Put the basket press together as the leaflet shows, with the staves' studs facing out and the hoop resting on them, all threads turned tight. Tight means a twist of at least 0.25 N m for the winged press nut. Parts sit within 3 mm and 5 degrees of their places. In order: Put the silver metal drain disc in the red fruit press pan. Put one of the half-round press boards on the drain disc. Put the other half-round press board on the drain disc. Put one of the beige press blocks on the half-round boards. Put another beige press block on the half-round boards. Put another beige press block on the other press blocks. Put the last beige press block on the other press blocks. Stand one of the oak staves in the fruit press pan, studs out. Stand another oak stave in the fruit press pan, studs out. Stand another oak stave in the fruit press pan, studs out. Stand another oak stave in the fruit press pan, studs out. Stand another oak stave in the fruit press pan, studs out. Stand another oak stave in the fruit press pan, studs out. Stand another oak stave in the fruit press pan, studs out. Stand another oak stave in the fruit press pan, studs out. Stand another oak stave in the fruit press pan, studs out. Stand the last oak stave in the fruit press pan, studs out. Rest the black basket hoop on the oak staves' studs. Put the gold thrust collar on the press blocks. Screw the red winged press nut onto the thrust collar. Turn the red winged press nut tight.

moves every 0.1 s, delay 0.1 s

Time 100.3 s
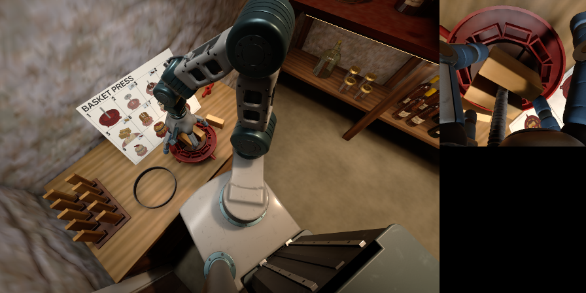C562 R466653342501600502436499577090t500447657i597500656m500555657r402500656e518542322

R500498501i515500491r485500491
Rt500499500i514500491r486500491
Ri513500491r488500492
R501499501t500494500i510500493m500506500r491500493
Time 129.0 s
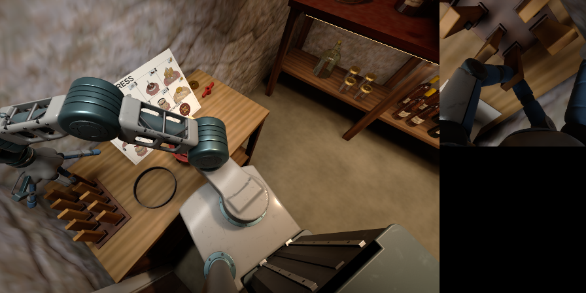C562 R370648297500600500421500562005t500488656i618500644m500512656r383500644e440567304

R500490500t500521487i493500505m500468477r507500505
R501478500i493500505m500467476r507500505
R506474503500501500500i493500505m500468476r507500505
R515479508500504501500i493500504r506500504
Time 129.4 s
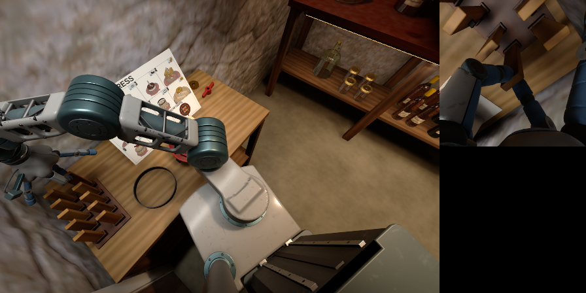C562 R370642297500600500421500562005t500488656i609500650m500512656r391500650e440566304

R529487517500507501500
R544491525500510501500r500500499e542480520
R553495531500513501500i496500502r499500499
R557497534500515500500i495500502r501500500
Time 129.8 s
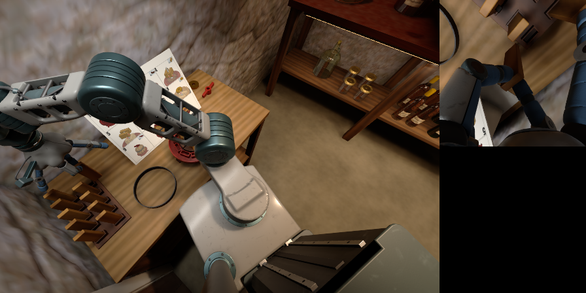C562 R384637305498600501429498570005t500488656i603500653m500512656r395500653e453558309

R556497536499516500500r505500502
R555496537499517499500i496500502
R554495540499518499500r505500503
R552493541499519498500
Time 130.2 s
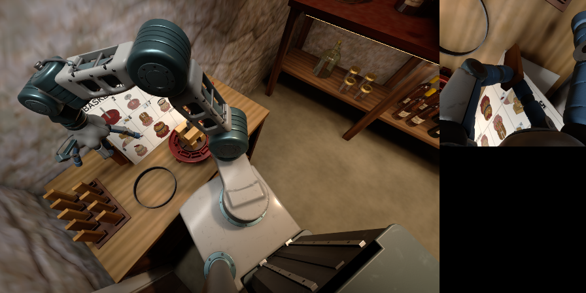C562 R410636323497600500451498587005t500488656i598500656m500512656r400500654e480548319

R549492543499520498500
R548491545499521498500
R547491547500520498500
R546491548500519498500
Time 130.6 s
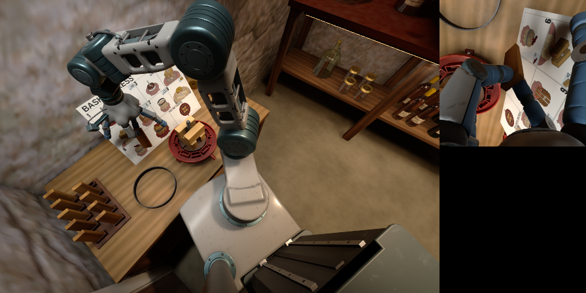C562 R428633339499600500475500597005t500488656i597500656m500512656r401500656e493545324

R546492547501519499500
R547493546501520499500r499500499
R549495543501523500500
R551496539502526500500e532499501
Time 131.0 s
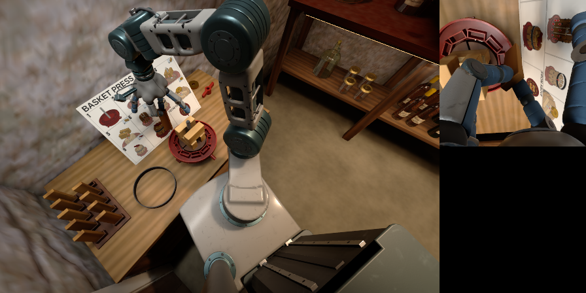C562 R450629361500600500508500600005t500488656i597500656m500512656r401500655e510543327

R553498527501529500500r502500500
R552499511501532500500
R549503494500536500500
R547506478499540500500
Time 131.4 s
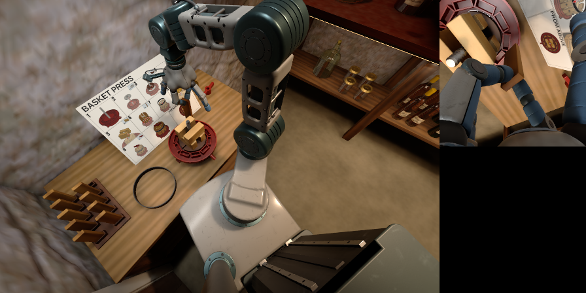C562 R469629368499600502546499589005t500488656i597500656m500512656r403500655e521542324

R542508471499538500500
R530510474499529500500
R516509482499517499500
R506505492499507499500
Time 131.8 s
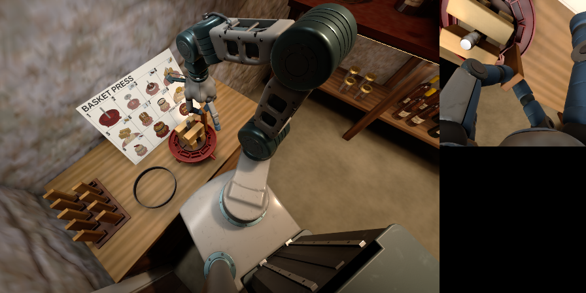C562 R484633358499600501582500557005t500488656i597500656m500512656r403500655e535542315

hold
hold
hold
R499501501
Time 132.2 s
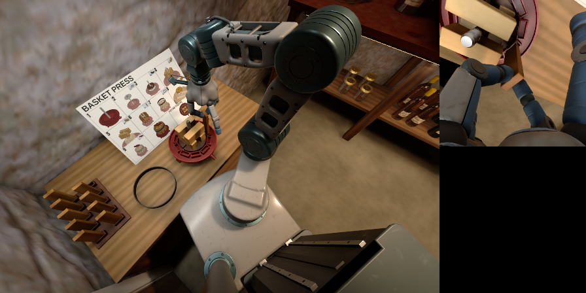C562 R485633357500600500584500554005t500488656i597500656m500512656r403500655e537542313

R500503502
R500504502
R501505500
R500506500
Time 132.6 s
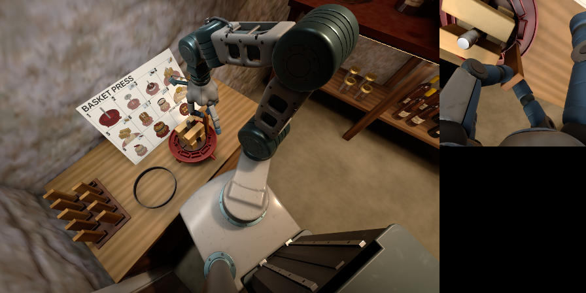C562 R485635357500600500584500554005t500488656i597500656m500512656r403500655e536542314

R500506500
R500506500
R500505500
R500505500
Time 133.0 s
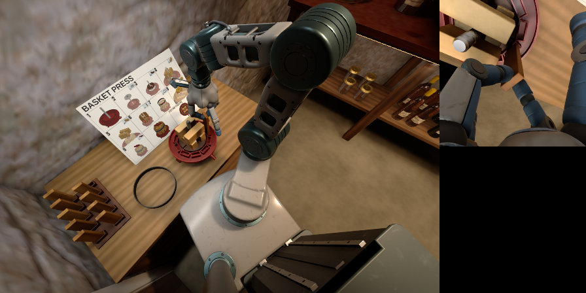C562 R485637357500600500584500554005t500488656i597500656m500512656r403500655e535542315

R500506500
R500505500
hold
hold
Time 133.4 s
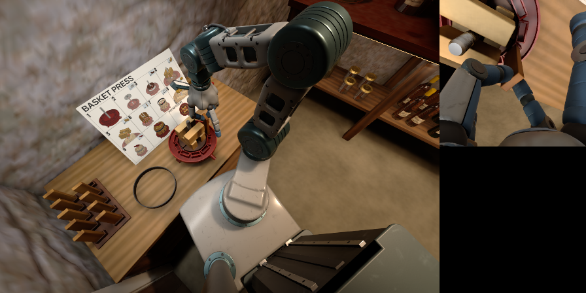C562 R485640357500600500584500554005t500488656i597500656m500512656r403500655e534542316

hold
Rt500512493m500480488
Rt500501499m500498499
Rt500498500m500502500
Rt500497500m500503500
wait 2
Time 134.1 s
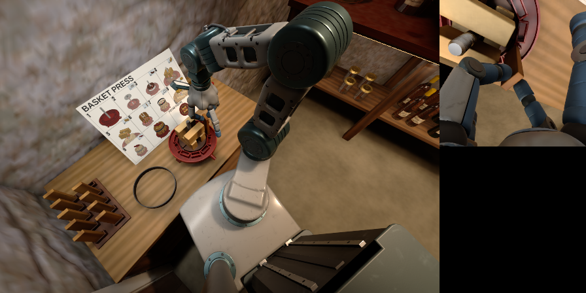C562 R485639357500600500584500554012t500484656i597500656m500515657r403500655e534542315

R500499500t500499500i512500493m500502500r489500494
Rt500499501i517500490r480500489
R499493499500498500500t500498501i521500487m500502501
R498482496500494500500i516500489r484500489
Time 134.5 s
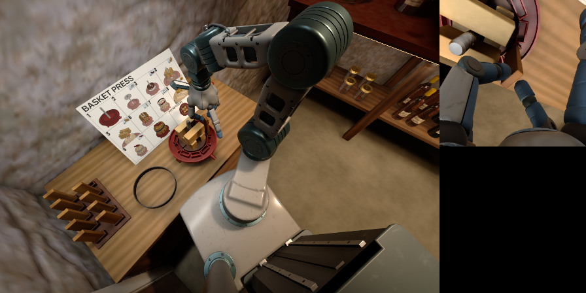C562 R485639357500600500584500555015t500483657i609500649m500517657r390500649e535542315

R495476491500485500500i511500492r490500492
R490477483499472500500i506500495
R485482477499460499500r496500497
R481485473499453498500i502500498
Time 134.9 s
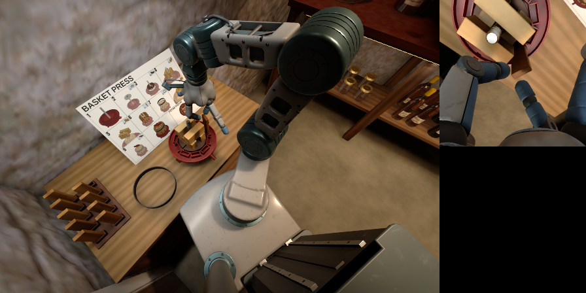C562 R482630352500600500564500577017t500482657i623500640m500518658r378500640e538542313

R478488471499450498500
R476491471499449499500
R474494472499449499500
R473497471499449499500
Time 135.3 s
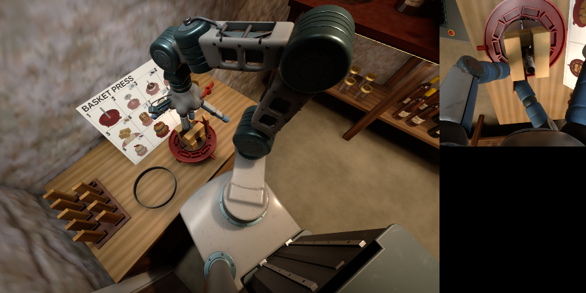C562 R473625340502600501496500600017t500482657i624500638m500518658r376500639e538543315

R470500471498449499500
R467502470498449499500
R466504471499450498500
R464506471499450499500
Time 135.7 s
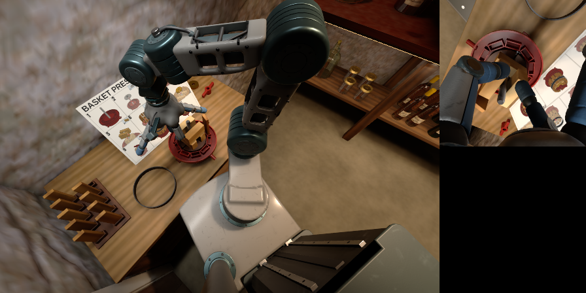C562 R459626326504600501423502564017t500482657i624500638m500518658r376500639e525542319

R464507470499449499500
R464508470499449499500
R463508471499450498500
R464508471498450498500
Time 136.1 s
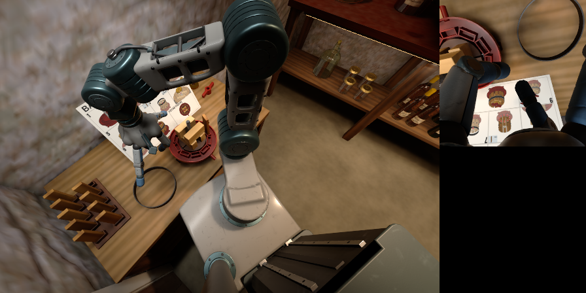C562 R445628315505600503400505504017t500482657i624500638m500518658r376500639e513542319

R465508471498449498500
R466507471498449498500
R466507471498449498500
R467507471498449498500
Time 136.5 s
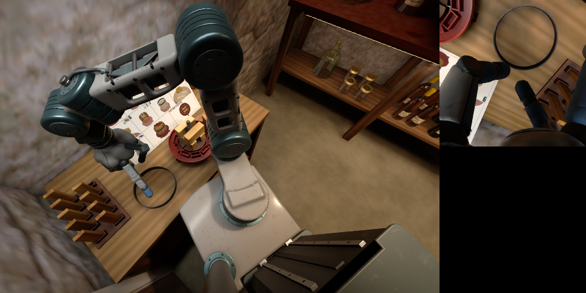C562 R431631303506600504424508436017t500482657i624500638m500518658r376500639e495543315

R467507471498449498500
R466507470498450498500
R466508471498450498500e465513482
R466508471498449498500
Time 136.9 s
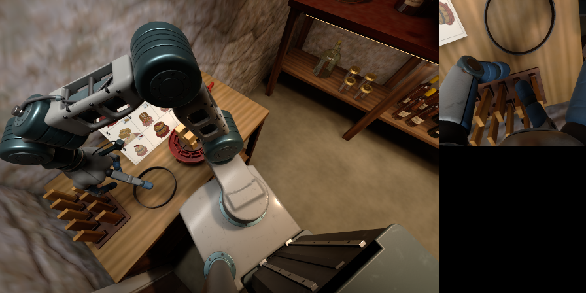C562 R416635290507600506488507401017t500482657i624500638m500518658r376500639e479545308

R467508472498450497500
R466509471498451497500
R469511474498456497500
R477512481498466498500
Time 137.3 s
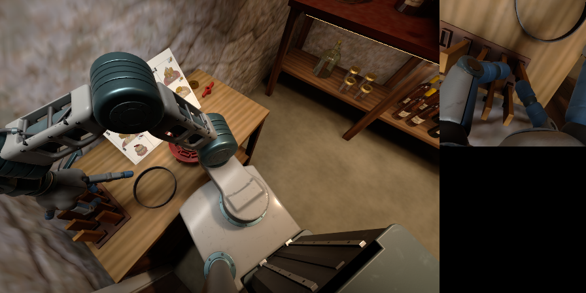C562 R403638278507599508556502417017t500482657i624500638m500518658r376500639e464551299

R485510488499478499500
R493505495499490500500
R499501499
R501500501
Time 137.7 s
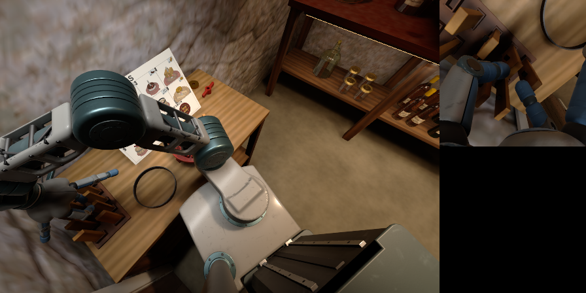C562 R397642273507599508577499436017t500482657i624500638m500518658r376500639e456555294

hold
R500501500
R500511501500499500500
R500521501500498500500
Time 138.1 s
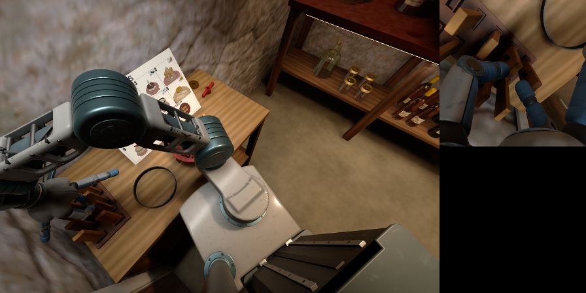C562 R397642273507599508577500436017t500482657i624500638m500518658r376500639e456555294

R500518501
hold
R501500500500500501500
hold
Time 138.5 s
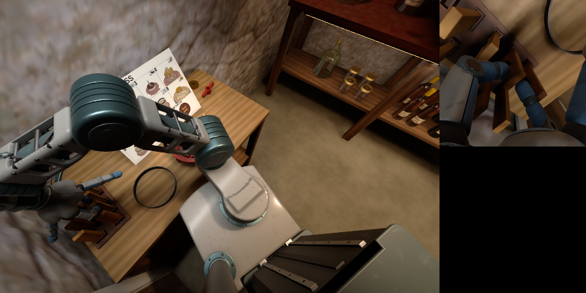C562 R397648274506599508578500437017t500482657i624500638m500518658r376500639e455556294

hold
Rt500505500m500494500
hold
Rt500505500
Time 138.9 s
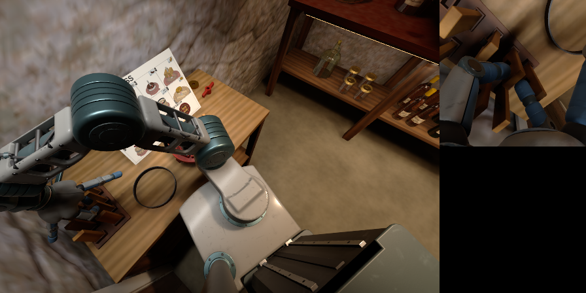C562 R397648274506599508578500437012t500484658i624500638m500515658r376500639e455556294

Rt500503498m500494497
Rt500510494i497500502m500483490r503500502
Rt500515491i493500506m500476484r506500506
Rr507500506
Rt500516490i493500505m500475483r507500505
